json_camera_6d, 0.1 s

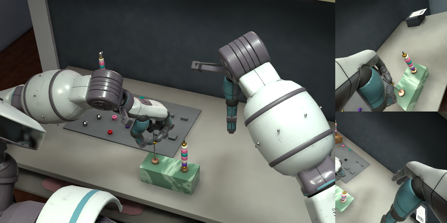R 171 -7 1250, 3 79 61, 26 -60 76, 119, tips 21 -14 152, 30 130 154, 6 130 155. L -39 86 1420, 4 78 62, -82 38 -43, 0, tips 24 -44 133, 27 -71 135, 9 -55 81. Base. Camera 1071, -3 -79 -61
{"right": {"position": [0.171, -0.007, 1.250], "rotation": [-0.964, -0.141, 0.224, 0.263, -0.598, 0.757], "gripper": 0.119, "thumb": [0.021, -0.014, 0.152], "index": [0.030, 0.130, 0.154], "middle": [0.006, 0.130, 0.155]}, "left": {"position": [-0.039, 0.086, 1.420], "rotation": [0.572, 0.490, -0.658, -0.819, 0.385, -0.425], "gripper": 0.000, "thumb": [0.024, -0.044, 0.133], "index": [0.027, -0.071, 0.135], "middle": [0.009, -0.055, 0.081]}, "base": [0.000, 0.000, 0.000]}

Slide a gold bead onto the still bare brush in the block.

{"right": {"position": [0.171, -0.008, 1.250], "rotation": [-0.964, -0.141, 0.224, 0.263, -0.598, 0.757], "gripper": 0.119, "thumb": [0.021, -0.014, 0.152], "index": [0.030, 0.130, 0.154], "middle": [0.006, 0.130, 0.155]}, "left": {"position": [-0.038, 0.101, 1.431], "rotation": [0.572, 0.490, -0.658, -0.819, 0.385, -0.425], "gripper": 0.000, "thumb": [0.024, -0.045, 0.133], "index": [0.027, -0.070, 0.135], "middle": [0.009, -0.056, 0.081]}, "base": [0.000, 0.000, 0.000]}
